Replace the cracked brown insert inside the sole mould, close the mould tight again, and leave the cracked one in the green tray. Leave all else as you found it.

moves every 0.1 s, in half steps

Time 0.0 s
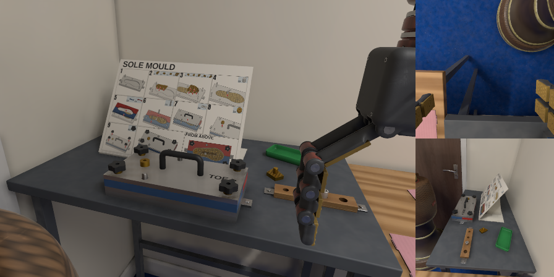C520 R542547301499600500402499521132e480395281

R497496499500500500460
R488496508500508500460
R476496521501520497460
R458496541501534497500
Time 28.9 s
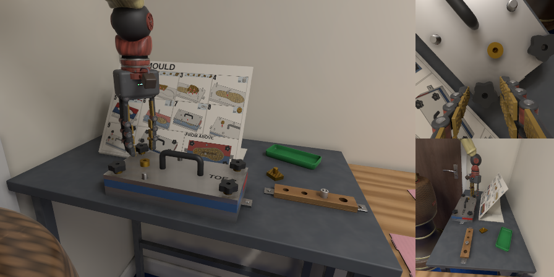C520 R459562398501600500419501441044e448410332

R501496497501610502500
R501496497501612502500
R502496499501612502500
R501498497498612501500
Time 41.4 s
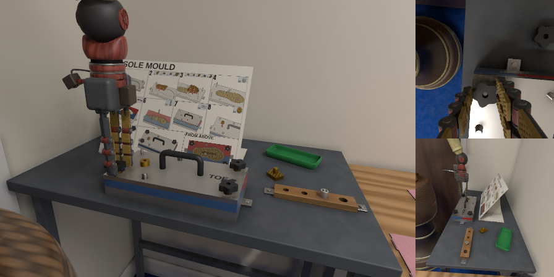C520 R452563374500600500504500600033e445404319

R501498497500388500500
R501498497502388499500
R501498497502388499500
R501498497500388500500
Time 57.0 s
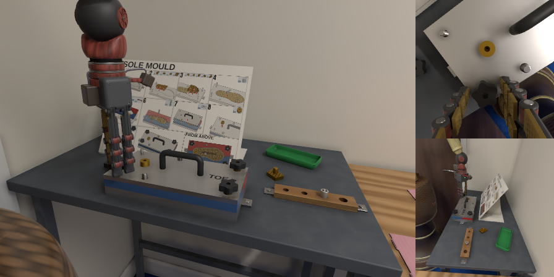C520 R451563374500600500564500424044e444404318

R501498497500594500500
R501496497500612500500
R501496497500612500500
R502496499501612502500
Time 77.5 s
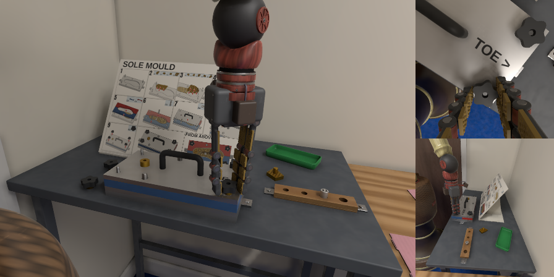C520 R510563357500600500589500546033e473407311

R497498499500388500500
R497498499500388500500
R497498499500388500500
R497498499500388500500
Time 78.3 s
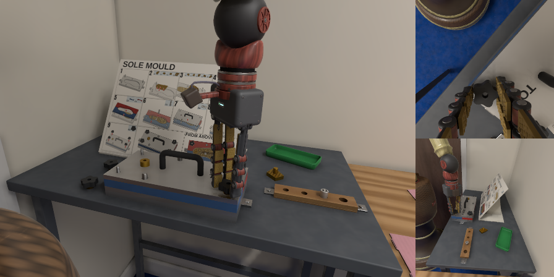C520 R510563357499600500445500583033e473407311

R496498498499388498500
R496498498499388498500
R496496498499388498500
R496496498499388498500
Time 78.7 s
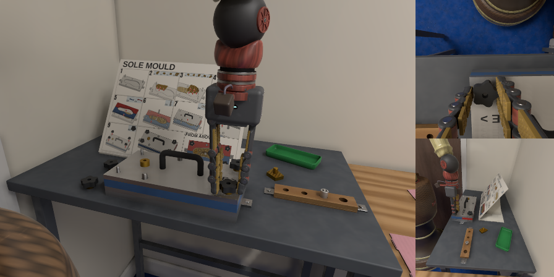C520 R510563357500600500401500515033e473407311

R496496498499388498500
R496498498499388498500
R496498498501388497500
R498498497501388497500
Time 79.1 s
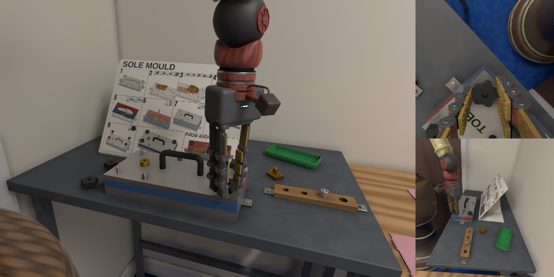C520 R510563357500600500423499436033e473407311

R498496497501388497500
R498496497501388497500
R498496497501396497511
R498496497502432499500
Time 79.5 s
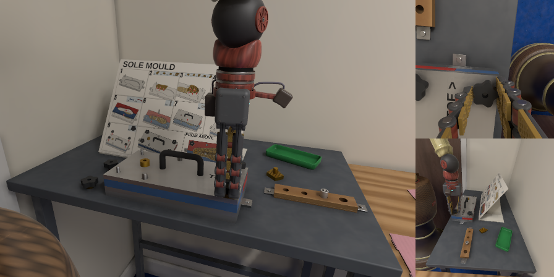C520 R510563357500600500493500400033e473407311

R498498497502472499500
hold
R499496498500498500500
R499496498500500500500
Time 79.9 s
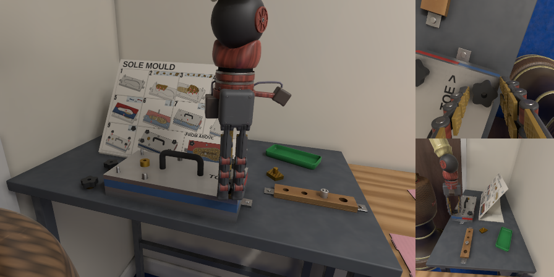C520 R510563357500600500506500400044e473407310

hold
hold
hold
R497496499500546500500
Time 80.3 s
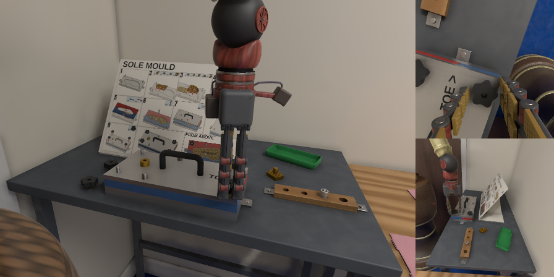C520 R510563357500600500502500400044e473407310

R499496498500592500500
R500496500500610500500
R499498498500612500500
R499498498500612500500
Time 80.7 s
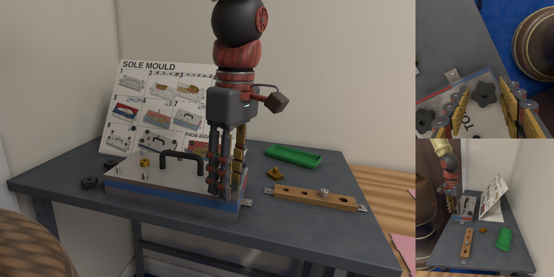C520 R510563357500600500429500430044e473407311

R499496498500612500500
R499496498500612500500
R499496498500612500500
R498498497503612501500
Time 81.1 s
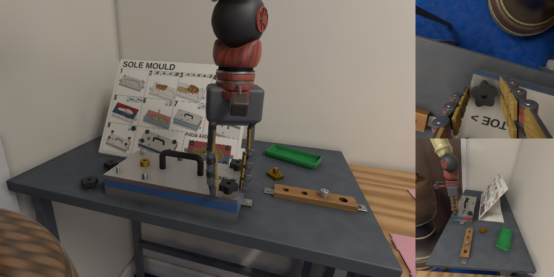C520 R510563357500600499400500496044e473407311

R499498498503612501500
R498496497500612500500
R499496498500612500500
R497498499500612500500
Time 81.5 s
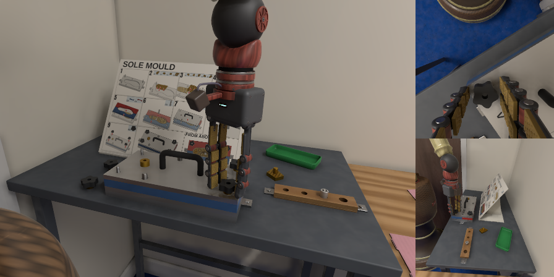C520 R510563357500600500438500578044e473407310

R497498499501612502500
R499496498501612502500
R499496498500612500500
R499496498500612500500
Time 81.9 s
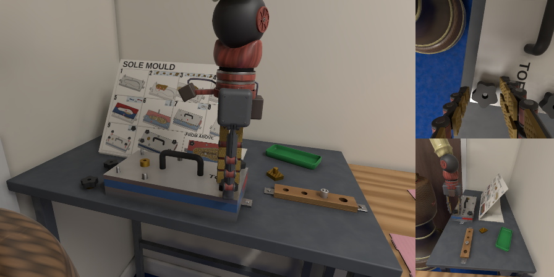C520 R510563357500600500517501599044e473407311

R496496498500612500500
R498496497503612501500
R499498498503612501500
R499498498500612500500
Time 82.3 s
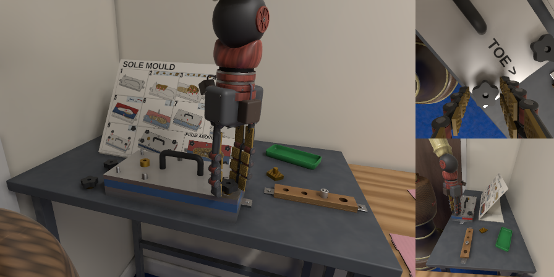C520 R510563357500600501579500562044e473407310

R497498499500612500479
R497496499500610500500
R499496498500604500500
R499496498500566500500
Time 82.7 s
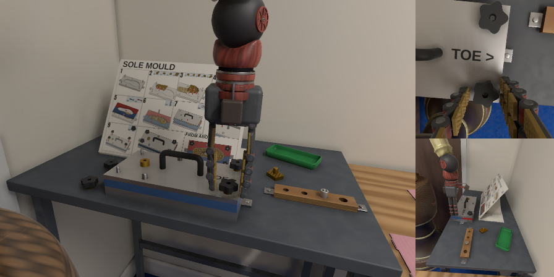C520 R510563357500600500598500479043e473407310

hold
hold
hold
hold
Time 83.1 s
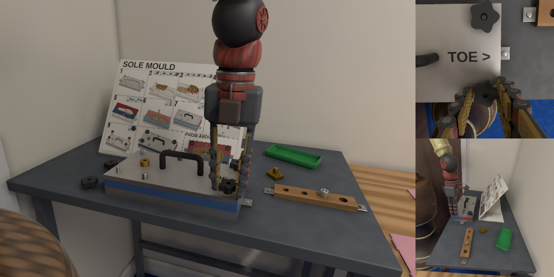C520 R510563357500600500597500475034e473407310

hold
R499498498500454500500
R499496498500408500500
R497496499500390500500
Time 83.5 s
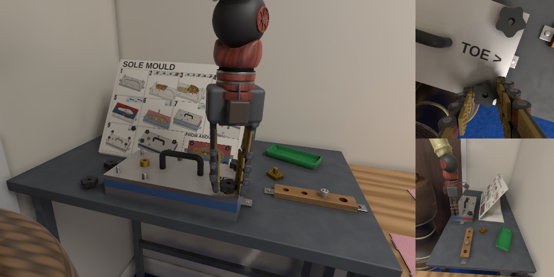C520 R510563357500600500600500509033e473407310

R497496499500388500500
R497496499500388500500
R497496499500388500500
R497496499500388500500
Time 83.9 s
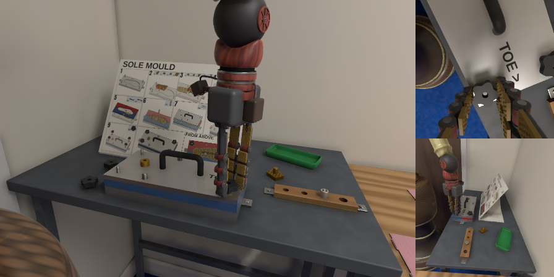C520 R510563357499600500552501585033e473407310

R497496499500388500500
R496496498500388500500
R496496498500388500500
R496496498500388500500
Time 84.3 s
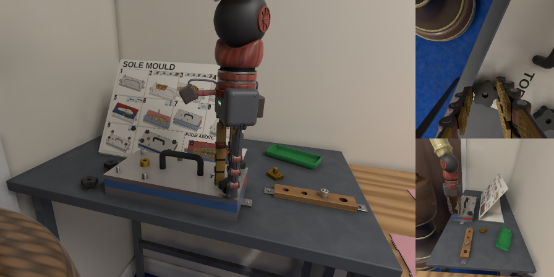C520 R510563357499600500471500596033e473407310

R496496498500388500500
R496496498500388500500
R496496498500388500500
R496496498500388500500
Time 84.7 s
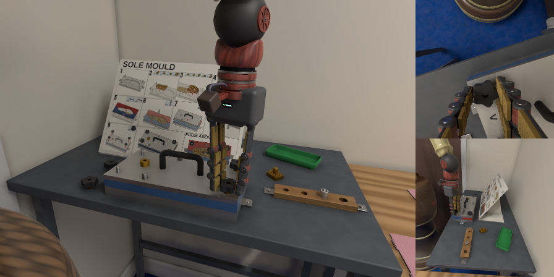C520 R510563357499600499415500552033e473407311

R495496496501388497500
R495496496501388497500
R495496496499388498500
R496496498499388498500
